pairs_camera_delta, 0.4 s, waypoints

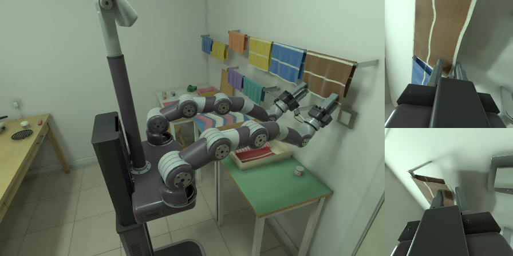R 608 -122 956, 65 -75 -8, 64 49 60, 32. L 554 -199 1103, 72 -65 -24, 67 59 45, 31. Base. Camera 927, -6 -86 -50

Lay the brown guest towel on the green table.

R: position x=+0 y=+0 z=+0 rotation rx=-0.1 ry=-0.1 rz=+0.2 grip=-8 | L: position x=+0 y=+0 z=+0 grip=-8
